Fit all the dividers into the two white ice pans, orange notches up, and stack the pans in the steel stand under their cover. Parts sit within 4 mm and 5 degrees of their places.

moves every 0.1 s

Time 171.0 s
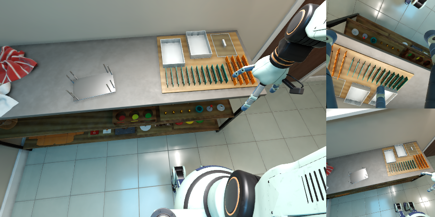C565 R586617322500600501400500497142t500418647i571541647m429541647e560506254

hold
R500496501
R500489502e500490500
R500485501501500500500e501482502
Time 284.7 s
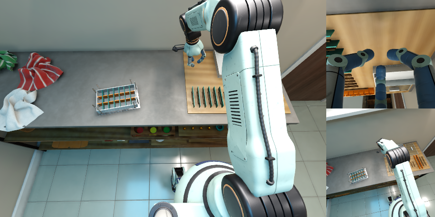C565 R548658394525597506550482585026t500479646i518510646m482511646e545552318

R525500512506518499500
R525500511506518499500
R525500511506517499500
R525501512506517498500
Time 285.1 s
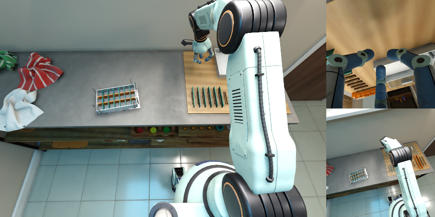C565 R560658400528596507573474564026t500479646i518510646m482511646e549555320

R525500512506518498500
R524500512506518499500
R525500512507518499500
R526500512507518499500
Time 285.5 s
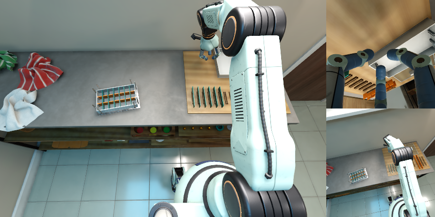C565 R570658405531595507585469542026t500479646i518510646m482511646e554560323

R526500512507517499500
R525501512507517499500
R524503511507517499500
R521510510506515499500
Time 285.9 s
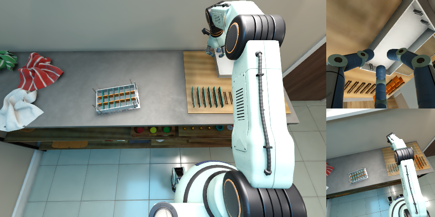C565 R583659411534594508593465511026t500479646i518510646m482511646e559567326

R517518508505512499500
R510521505503507499500
R504518502502502500500
R500510500
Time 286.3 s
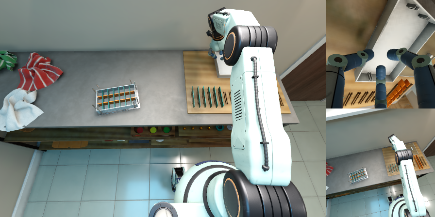C565 R587666413536593508593464498026t500479646i518510646m482511646e561575328

hold
R500500500
hold
hold
hold
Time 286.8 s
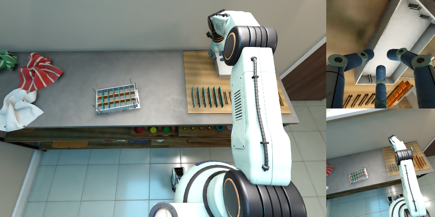C565 R588668413535593509593465498026t500479646i518510646m482511646e561574328

R499510502
R499519503500499500500
R499521502
R500516501
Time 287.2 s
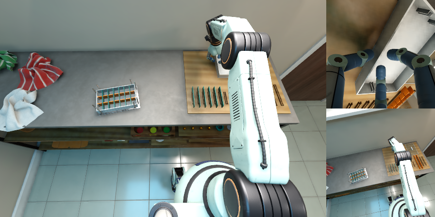C565 R587675414535593509593465499026t500479646i518510646m482511646e561580329

R500511500
R500507500t500505500i496497500m503497500
R500504500
Rt500505500i496497500m504498500
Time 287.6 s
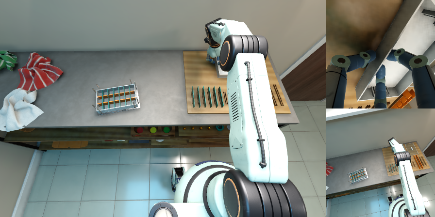C565 R587677414535593509593465499018t500483646i515508647m485509646e561582330

R500501500t500505500i496498500m504498500
Rt500505500i496498500m504498500
Rt500505500i495497500m504498500
Rt500505500i495497500m504497500
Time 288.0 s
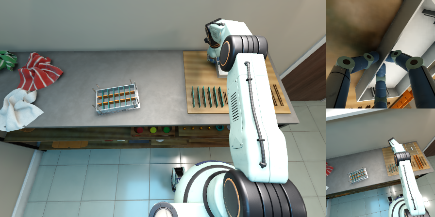C565 R587678414535593509593465499009t500489647i511507647m489507647e561582330

Rt500499500i495497500m504497500
Rt500499500i494496499m505497500
Rm506496499
R500499500i496497499m506496499
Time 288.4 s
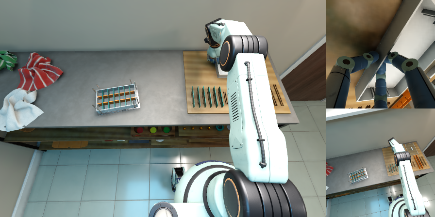C565 R587677414535593509594465499004t500487647i507505648m492505648e561582330

R500492500t500512494i485491490m514492491
R499482500t500522486i473484477m525485478
R498467499t500530480i466480466m533481467
R495455497499498500500t500528481m532481468
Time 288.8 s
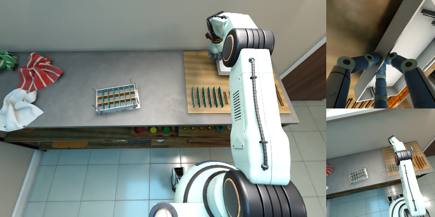C565 R587667413535593509594465499000t500490646i505504646m495504646e560576328

R485452490498494501500
R474458483498490502500
R465469478497486502500
R459480475497484503500
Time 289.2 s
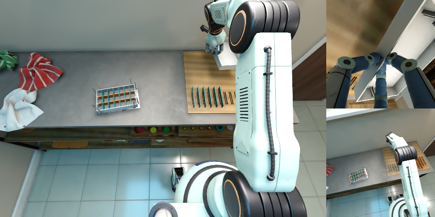C565 R576652407531594512593467514000t500491645i505504646m495504646e556556321

R456489473497483503500
R456495473497482503500
R456498473497482503500
R456499472498482503500
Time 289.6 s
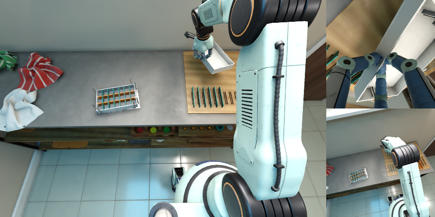C565 R557649395524596516588472539000t500491645i505504646m495504646e549543312

R456499472498482503500
R456499473498483502500
R456500473499482502500
R456500473500482502500
